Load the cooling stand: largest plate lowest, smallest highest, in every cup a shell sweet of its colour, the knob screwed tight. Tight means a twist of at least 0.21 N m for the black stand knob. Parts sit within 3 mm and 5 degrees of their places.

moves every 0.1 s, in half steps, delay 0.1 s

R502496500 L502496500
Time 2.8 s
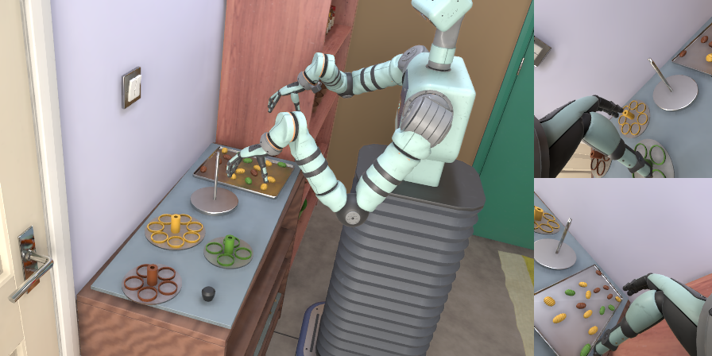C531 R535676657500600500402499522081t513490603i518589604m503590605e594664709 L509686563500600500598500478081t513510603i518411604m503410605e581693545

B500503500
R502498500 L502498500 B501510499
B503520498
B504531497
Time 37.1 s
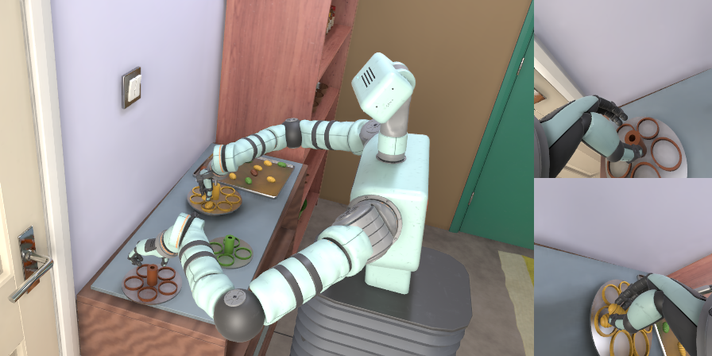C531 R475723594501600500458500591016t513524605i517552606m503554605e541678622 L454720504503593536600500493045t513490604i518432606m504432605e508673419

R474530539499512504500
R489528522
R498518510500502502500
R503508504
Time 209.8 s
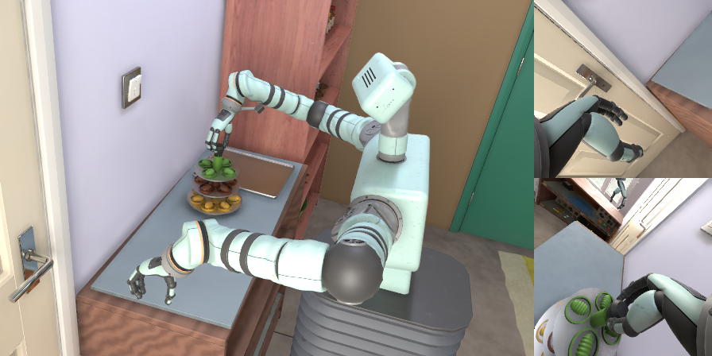C531 R485688605500600501424501435027t513519604i517559605m503559605e567668646 L466692446500600500595500469045t513490605i518432606m503432606e546626398

R500500502500596500500
R502500502500598500500e494474501
R500502502500598500500
R500502502500596500500
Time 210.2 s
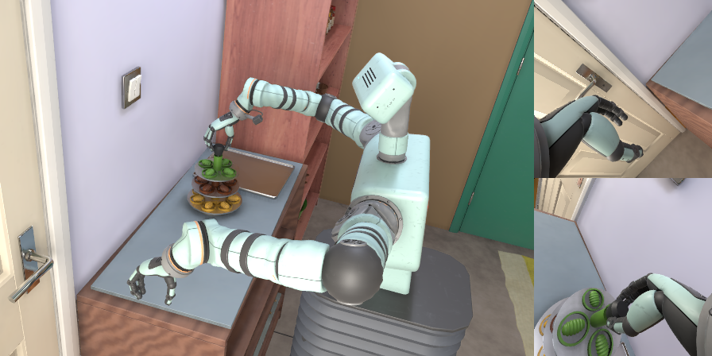C531 R485688605500600500400500493027t513519604i517559605m503559605e568663647 L466692446500600500595500470045t513490605i518432606m503432606e546626398

R503502504500596498500
R503502504502598498500
R503500504502594498500
R503500504502576500500
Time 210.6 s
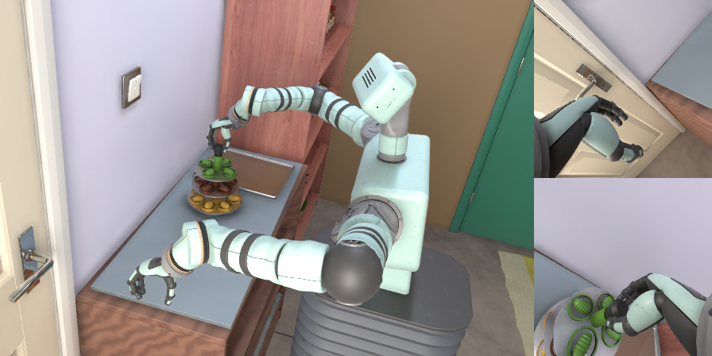C531 R485688605500600499421500561027t513519604i518559605m503559605e558654642 L466692446500600500595500470045t513490605i518432606m503432606e546626398

R503500504502554500500
R503500504502528498500
hold
hold
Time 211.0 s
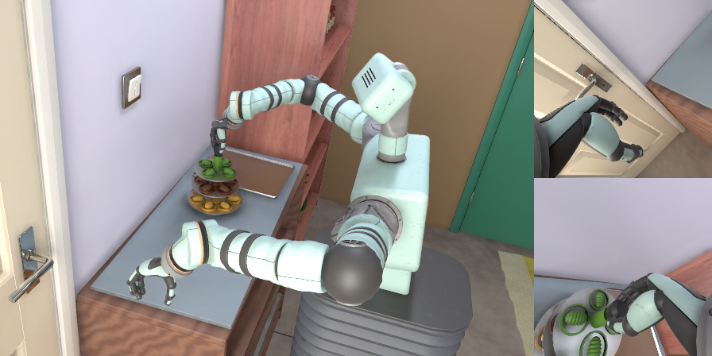C531 R485688605499600500453500588027t513519604i517559605m503559605e551646636 L466692446500600500595500469045t513490605i518432606m503432606e546626398

R505496503
R505494503t500513497
hold
hold
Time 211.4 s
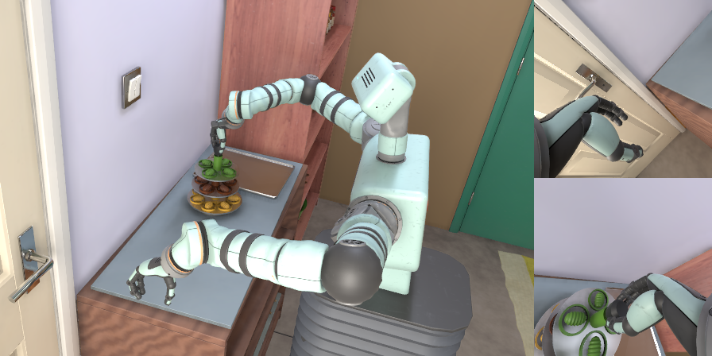C531 R485688605500600500453500588028t513519605i517559605m503559605e550646636 L465692446500600500595500470045t513490605i518432606m503432606e546626398

R504498501t499510498i500494499m501496499
R504500501t500503500i500498500m500499500
R505500503500494498500t500499500i500501500m500501500
R503500504500486500500t500499500i500501500m500501500e507524509
R502500502500470500500t500498500i500502500m500502500
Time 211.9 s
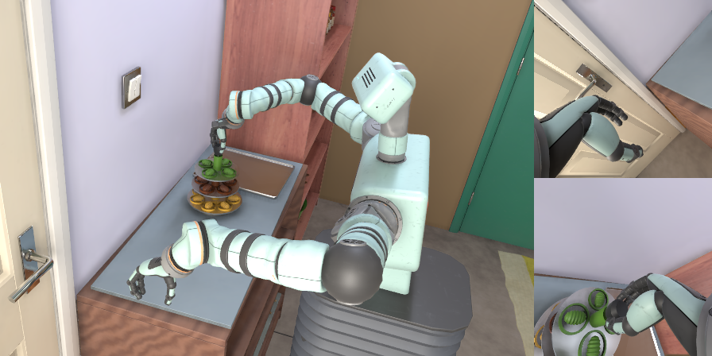C531 R485688605500600500450500587030t514517605i518560605m503560605e551646636 L466692446500600500595500469045t513490605i518432606m503432606e546626398

R504498501500450500500t500498500i500502500m500503500
R504498501498424500500t499497500i500503500m500503500
R504498501498402500500m500503500
R504498501500394502500
